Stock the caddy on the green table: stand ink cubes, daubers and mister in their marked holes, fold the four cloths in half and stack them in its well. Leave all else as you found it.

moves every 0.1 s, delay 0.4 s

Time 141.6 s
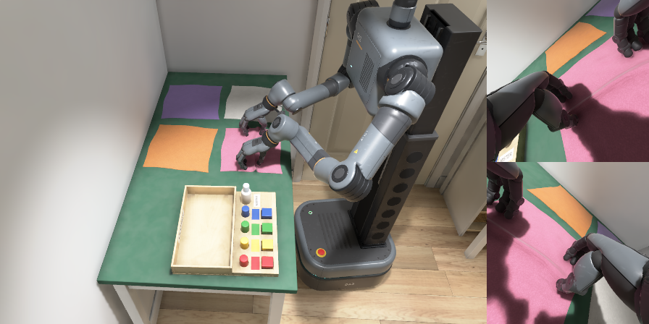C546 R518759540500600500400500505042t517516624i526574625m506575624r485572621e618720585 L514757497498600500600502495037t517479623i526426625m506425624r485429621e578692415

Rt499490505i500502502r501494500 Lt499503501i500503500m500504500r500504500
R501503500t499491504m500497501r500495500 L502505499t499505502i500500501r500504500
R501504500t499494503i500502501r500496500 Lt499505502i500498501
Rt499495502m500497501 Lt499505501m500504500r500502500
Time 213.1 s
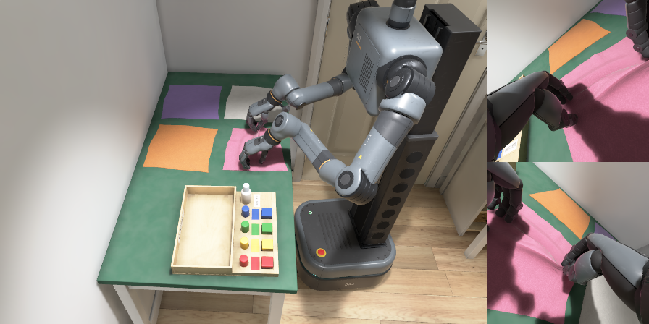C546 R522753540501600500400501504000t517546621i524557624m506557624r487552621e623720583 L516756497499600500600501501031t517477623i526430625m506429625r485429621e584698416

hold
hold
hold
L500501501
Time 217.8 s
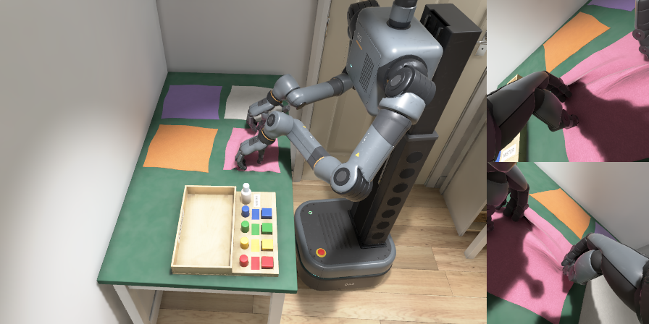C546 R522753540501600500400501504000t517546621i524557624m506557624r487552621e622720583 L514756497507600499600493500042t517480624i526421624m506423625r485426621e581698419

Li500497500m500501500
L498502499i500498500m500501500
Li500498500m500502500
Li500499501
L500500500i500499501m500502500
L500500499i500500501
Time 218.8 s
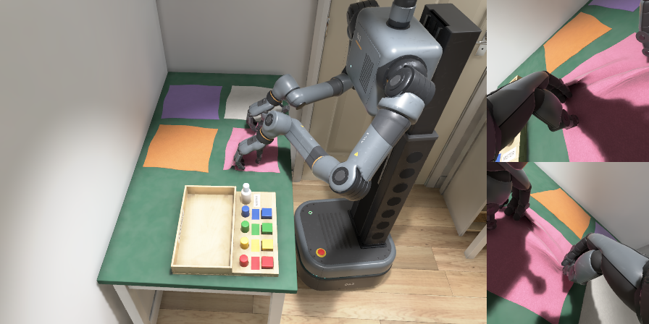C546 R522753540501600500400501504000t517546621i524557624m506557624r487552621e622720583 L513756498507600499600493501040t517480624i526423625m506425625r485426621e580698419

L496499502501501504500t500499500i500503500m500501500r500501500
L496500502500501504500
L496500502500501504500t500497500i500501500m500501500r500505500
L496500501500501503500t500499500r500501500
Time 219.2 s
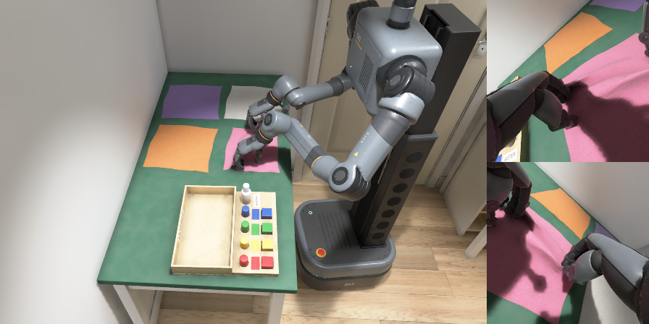C546 R522753540501600500400501504000t517546621i524557624m506557624r487552621e622720583 L512756497507600500600493500038t517480624i526425625m506426625r485426621e580697419

L497501501500501502500
L498500501500501502500
hold
L499500500
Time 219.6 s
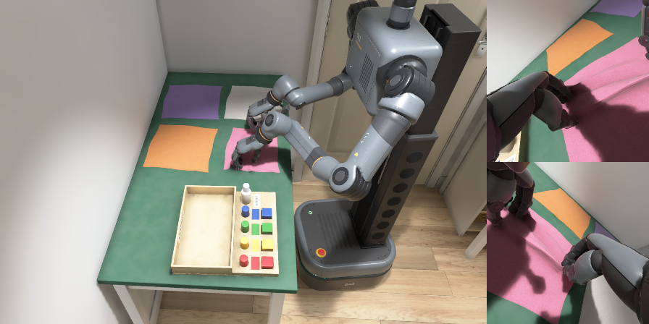C546 R522753540501600500400501504000t517546621i524557624m506557624r487552621e622720583 L510755498501600500600499499035t517479624i526427625m506427625r485429621e580698419

hold
hold
hold
hold
hold
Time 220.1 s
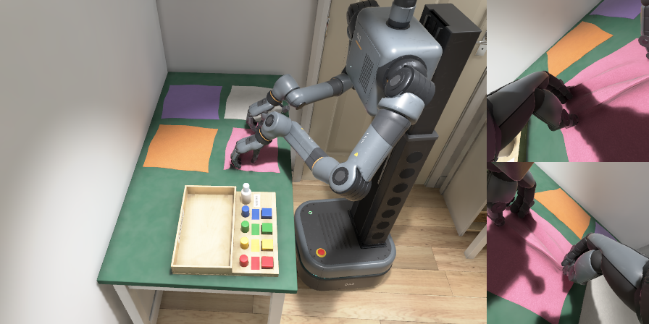C546 R522753540501600500400501504000t517546621i524557624m506557624r487552621e622720583 L509756498499600500600501498035t517479624i526427625m506428625r485428621e580698419

L500501500
hold
L500502500500500501500
L499502501
hold
L499501500
L500501500
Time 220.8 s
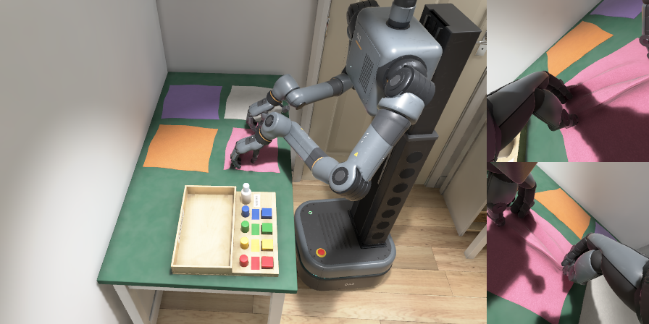C546 R522753540501600500400501504000t517546621i524557624m506557624r487552621e622720583 L509756498499600500600501498035t517479624i526427625m506428625r485428621e580698419

hold
hold
hold
hold
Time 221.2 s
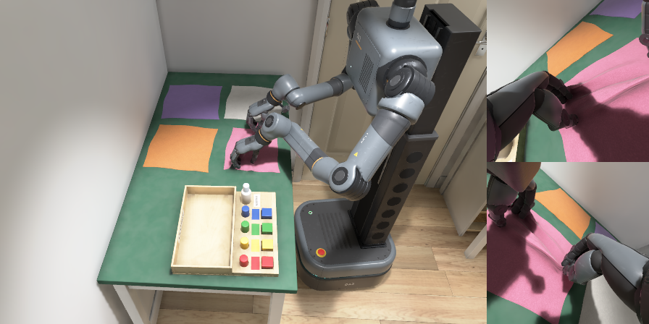C546 R522753540501600500400501504000t517546621i524557624m506557624r487552621e622720583 L508756498498600500600502498035t517479624i526427625m506428625r485428621e580698420

L500502500
L500503500
L500503500
L500504500
Li500501500
hold
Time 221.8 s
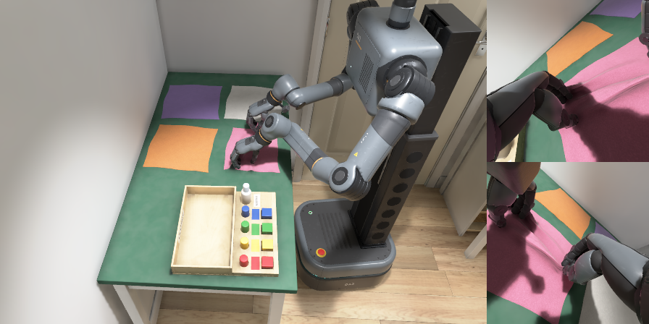C546 R522753540501600500400501504000t517546621i524557624m506557624r487552621e622720583 L508757499498600500600502498035t517479624i526427625m506428625r485428621e580699420

L500503499
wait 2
Lt500497500i500502500m500501500r500505500
Lt501492498i500504499m500502499r501506500
Lt501487497i499507498m500503499
Lr500503500
L500503500t501487497i499507498m500504499
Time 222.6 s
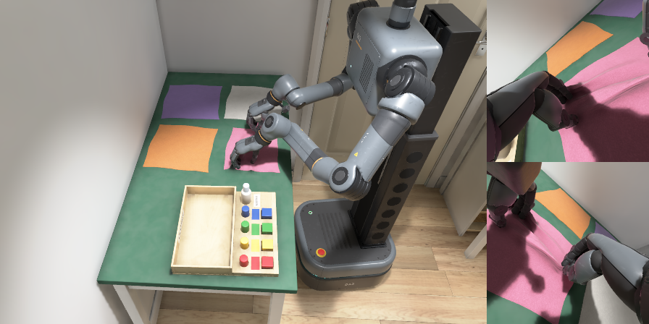C546 R522753540501600500400501504000t517546621i524557624m506557624r487552621e622720583 L508757499498600500600502498035t517479624i526428625m506428625r485428621e580699420

L501503500t501490498i499506499m500504500r500502500
Lt500494499
Lt500500501m500504500r500502500
L502504500t499504502i500499501r500503500
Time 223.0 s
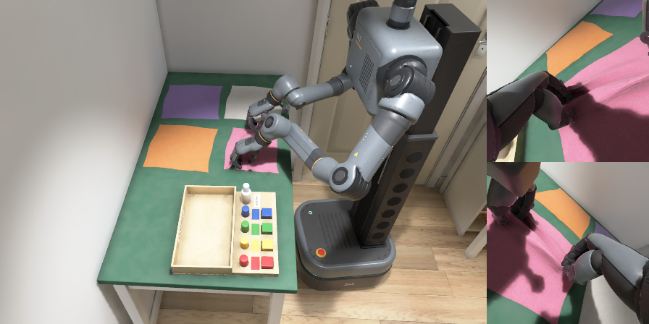C546 R522753540501600500400501504000t517546621i524557624m506557624r487552621e622720583 L508757499498600500600502498021t517469622i525433623m506430624r486434621e580699420

Lt499505502m500503500r500503500
Lt500504501i500498501
Lt500506501i500497501m500502500r500498500
Lt499507502m500502501r500496500
Lt499507502i500497502r500496500
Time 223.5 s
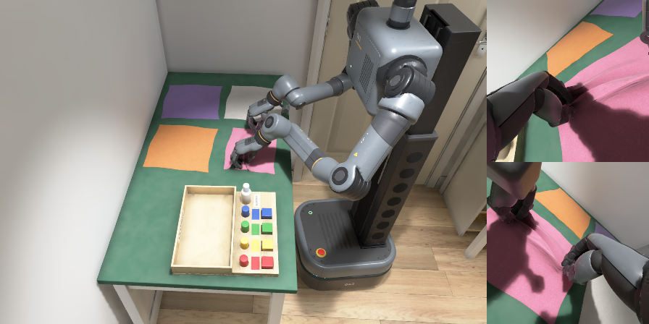C546 R522753540501600500400501504000t517546621i524557624m506557624r487552621e622720583 L508757499497600500600502498011t518463621i525438623m506432624r486436621e580699420

Li500497501
Lt499507501i500497501
Lm500502500
Lt499507501m500503500
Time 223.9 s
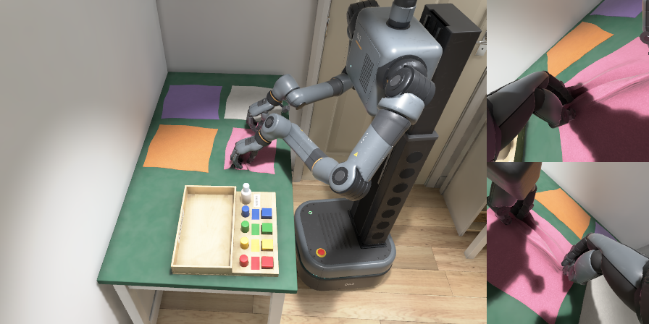C546 R522753540501600500400501504000t517546621i524557624m506557624r487552621e622720583 L508757499497600500600503498016t517467622i525437624m506432624r486436621e580699420

hold
Lt500506501i500497501
Li500497500
L502504499t500499500i500501500r500504500
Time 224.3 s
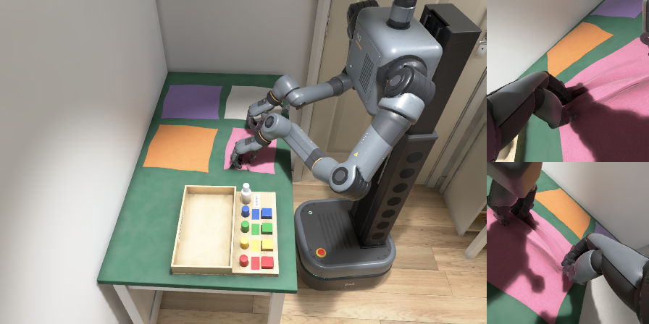C546 R522753540501600500400501504000t517546621i524557624m506557624r487552621e622720583 L508757499497600500600503498021t517471623i525435625m506433625r486434621e580699420

Lt501492499i500505499m500504499r501506500
Lt501485496i499510498m500505498
Lt502483495i499510497m500507498
L502503500t502483494i499510497m500508498r500502500
Lt501489496r500502500
Lt502483493i499512496m500506498r500502500
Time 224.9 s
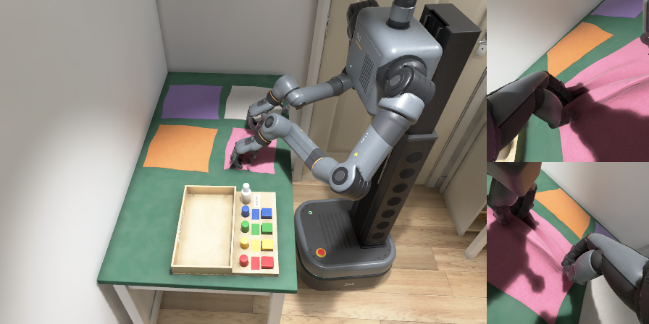C546 R522753540501600500400501504000t517546621i524557624m506557624r487552621e622720583 L508757499498600500600502498018t517469623i525437624m506433625r486438621e580699420

L501503500m500506498r500502500
Lt502479490i499516494m500508497r500502500
Lt503478489i499517493m500509497r500502500
Lt503478489i499518493r500502500
Lt503478489m500509497r500502500
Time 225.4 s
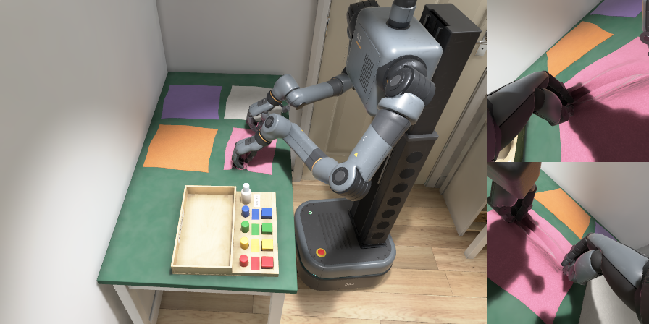C546 R522753540501600500400501504000t517546621i524557624m506557624r487552621e622720583 L508757499498600500600502498002t518459620i525441624m506439623r486441621e580699420

Lt503477489i498519493
Lm500510496
Lt503476488i498520492r500501500
Lm500510496r500502500
Li498521492m500510496
hold
Lt503475487
R500499500500501500500 L503502500500502499500i498521491m500511495r500501500
R499497500500502500500 L503500500500503499500t504474487
R498495500500504500500 L502496500500504499500r500501500
R498494500500505500500 L500489499500506500500
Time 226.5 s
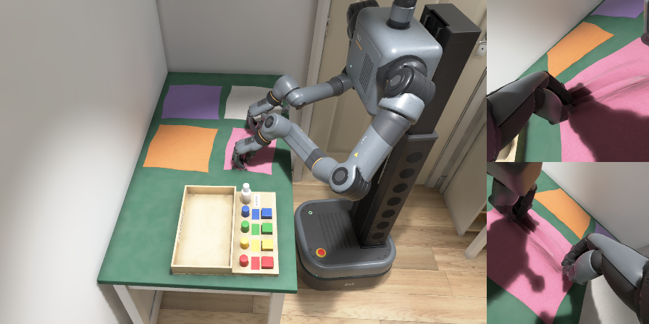C546 R522753540501600500400501504000t517546621i524557624m506557624r487552621e622720583 L508757498497600500600503498000t518458621i525441625m506441624r487447621e580699420

R497492499500507500500e494501495 L499483499500508500500
R497490499500508500500e488501501 L499480498500510499500
R496488499500509500500e486502501 L498478498501510499500
R496487498501508500500e485502499 L497477498500509500500
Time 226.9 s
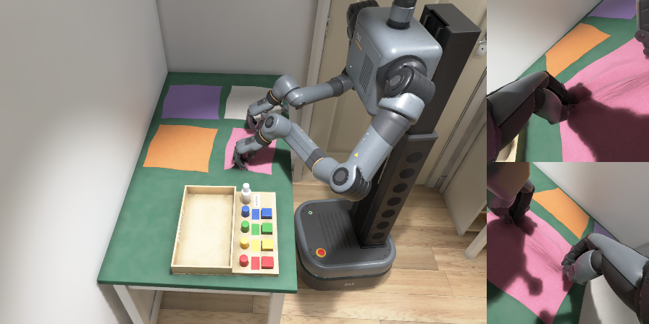C546 R521752540501600500400501508000t517546621i524557624m506557624r487552621e622720582 L508756499498600500600502494000t517457621i524442625m506442624r487448621e580698419

R496486497500506499500e483500502 L496477498500507500500
R495485497500503499500e483499504 L494477497500504500500
R494483497500502500500e485500499 L493478497500502500500
R494481496e486502494 L492479497500502499500
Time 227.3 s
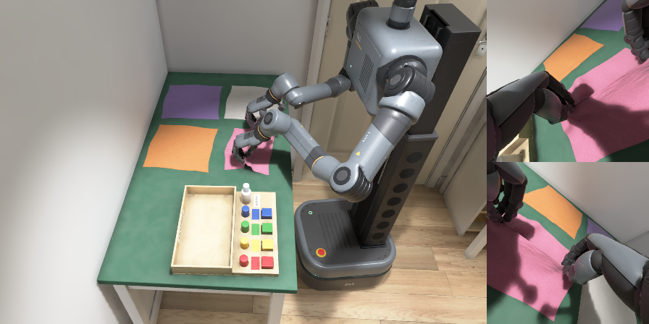C546 R520748539501600499402501519000t517546621i524557624m506557624r487552621e618721581 L508748498499600501598501481000t517457621i524442625m506442624r487448621e579693414

R494478495500501500500 L492479496
R493478495e481500494 L492480496500501500500
R493478495500501500500e476498501 L492479496
R493477495e475497501 L492479497500501500500
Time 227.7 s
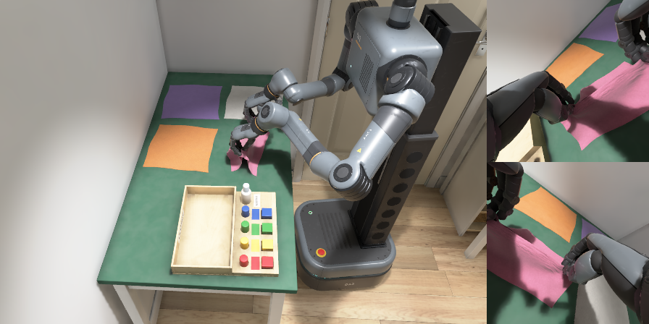C546 R518741538502600500403502525000t517546621i524557624m506557624r487552621e611721581 L506738497499600500596501473000t517457621i524442625m506442624r487448621e577687411

R493478495500501500500e478497495 L492480498
R494479495500502500500e481497491 L493481497500501500500
R495481496e482497494 L494483496500501500500
R495484496e480495502 L495485497500501500500
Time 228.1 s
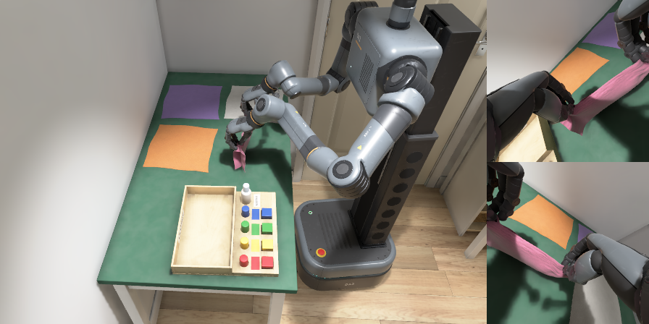C546 R515733536501600500404502527000t517546621i524557624m506557624r487552621e603721579 L503730495499600501596501472000t517457621i524442625m506442624r487448621e574682410

R496488497e482495505 L495488499
R497491499500501500500e488496501 L496492499
R498494500 L498495499
hold
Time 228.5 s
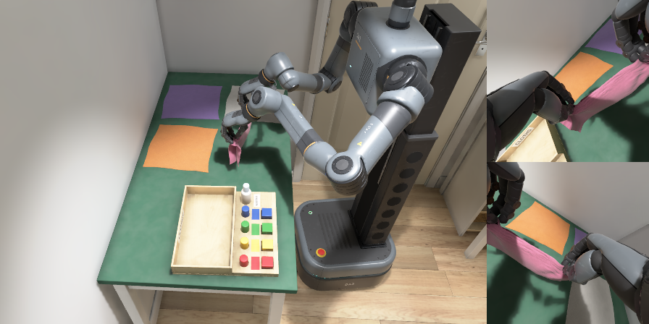C546 R512722534501600500404501529000t517546621i524557624m506557624r487552621e594720577 L499721494499600501596501470000t517457621i524442625m506442624r487448621e572678409

hold
hold
R500500500
hold
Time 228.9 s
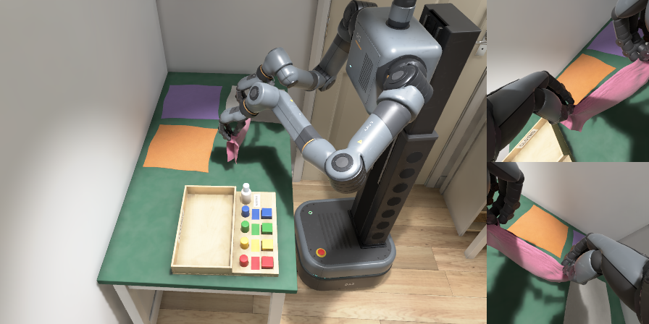C546 R510718533501600500405501530000t517546621i524557624m506557624r487552621e589718578 L498717493499600501595501470000t517457621i524442625m506442624r487448621e571676408

hold
hold
hold
hold
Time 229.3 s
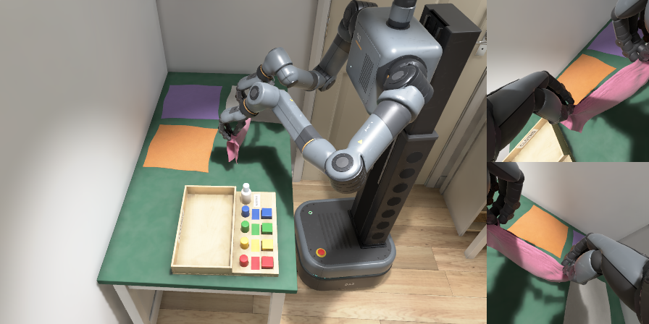C546 R510718533501600500405501530000t517546621i524557624m506557624r487552621e588718578 L498717493499600501595501470000t517457621i524442625m506442624r487448621e571676409

hold
hold
hold
hold
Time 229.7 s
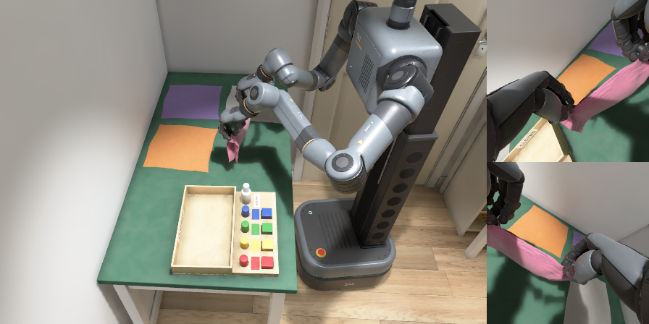C546 R510718533501600500405501530000t517546621i524557624m506557624r487552621e588718578 L498717493499600501595501470000t517457621i524442625m506442624r487448621e571676409

hold
hold
B501500501
B506500511
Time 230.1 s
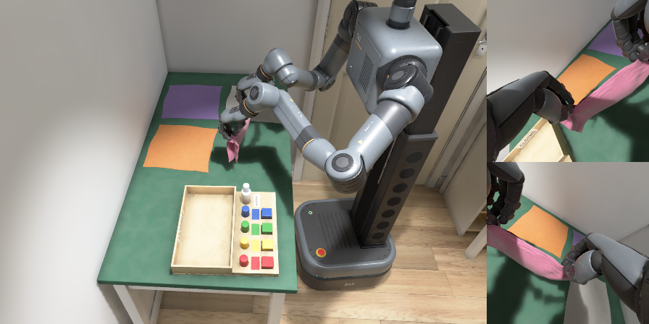C546 R510718533501600500405501530000t517546621i524557624m506557624r487552621e588718578 L498717493499600501595501470000t517457621i524442625m506442624r487448621e571676409

B515500528
B524501546
R497501497 L497502497 B531502559
R498501496 B535502565
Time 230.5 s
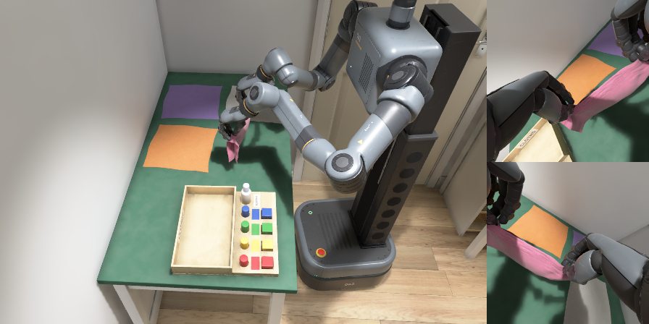C546 R510718533501600500405501530000t517546621i524557624m506557624r487552621e588718578 L498717493499600501595501470000t517457621i524442625m506442624r487448621e571676408

L500500497 B535502563
B532502557
R501499501m500490496 B525501545
L502499502 B517501529
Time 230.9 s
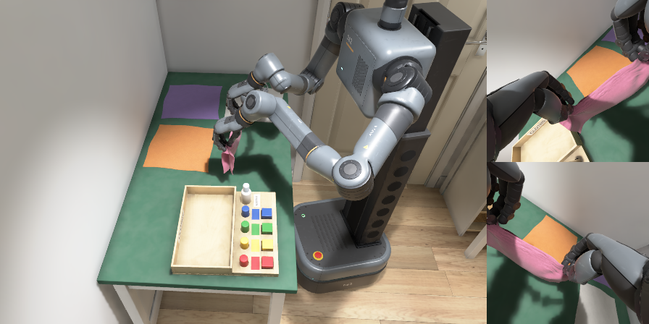C546 R500718517501600500402501518000t517546621i524557624m506557624r487552621e572718571 L492717476499600500598501482000t517457621i524442625m506442624r487448621e575676400

R501499502 L501499502 B506500511
R502499504 L501499504
hold
hold
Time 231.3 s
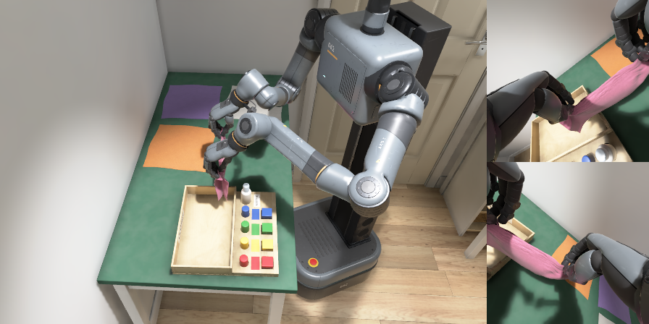C546 R489718492502600500400502502000t516546621i524557624m506557624r487552621e549718556 L487717451499600501600501497000t517457621i524442625m506442624r487448621e582676389

hold
hold
hold
hold
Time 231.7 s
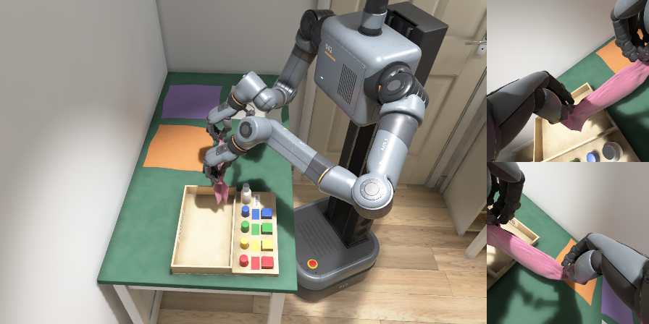C546 R487718488501600500400501499000t516546621i524557624m506557624r487552621e547718555 L487717447499600500600501501000t517457621i524442625m506442624r487448621e583676389

hold
hold
hold
hold
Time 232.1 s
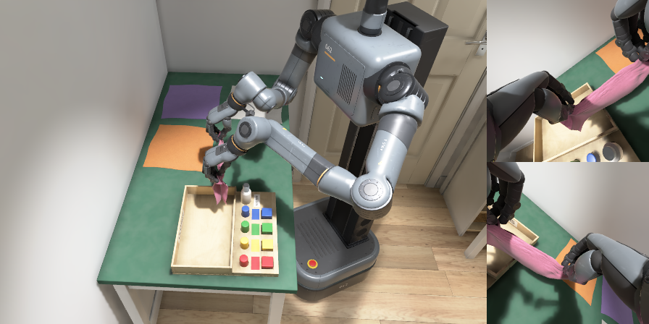C546 R487718488501600500400501499000t516546621i524557624m506557624r487552621e547718555 L487717447499600500600501501000t517457621i524442625m506442624r487448621e583676389

hold
hold
hold
hold
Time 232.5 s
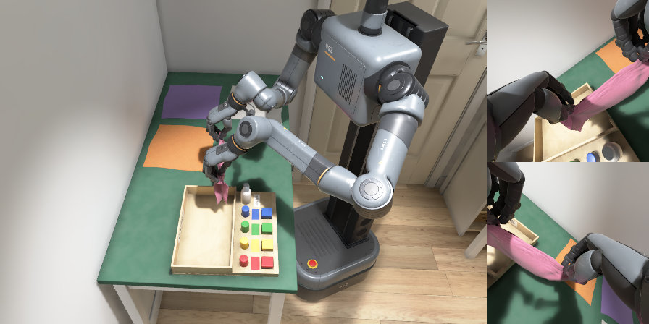C546 R487718488501600500400501499000t516546621i524557624m506557624r487552621e547718555 L487717447499600500600501501000t517457621i524442625m506442624r487448621e583676389

hold
hold
hold
hold
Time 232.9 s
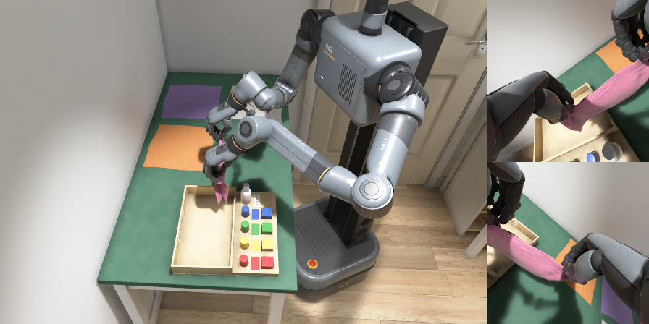C546 R487718488501600500400501499000t516546621i524557624m506557624r487552621e547718555 L487717447499600500600501501000t517457621i524442625m506442624r487448621e583676389

hold
hold
hold
hold
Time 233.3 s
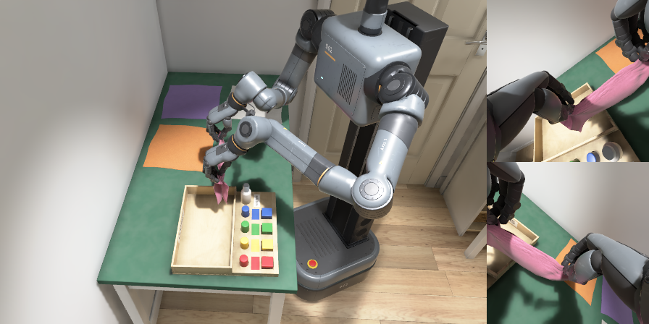C546 R487718488501600500400501499000t516546621i524557624m506557624r487552621e547718555 L487717447499600500600501501000t517457621i524442625m506442624r487448621e583676389

hold
hold
R498500496 L498500496
R496499492 L495499491
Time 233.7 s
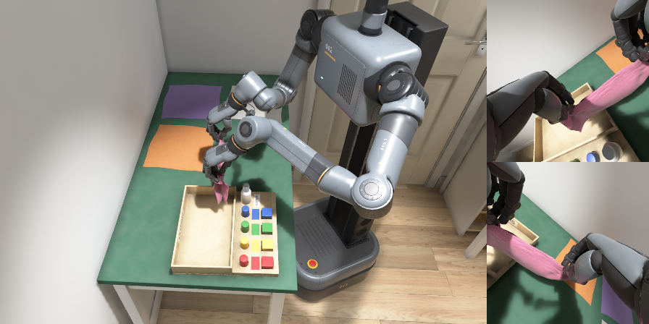C546 R487718488501600500400501499000t516546621i524557624m506557624r487552621e547718555 L487717447499600500600501501000t517457621i524442625m506442624r487448621e583676389

R493499486 L492499486
R491500481e483494490 L490500482
R488500477500501500500e476490490 L487499476500501500500
R486499474e477489485 L485498473
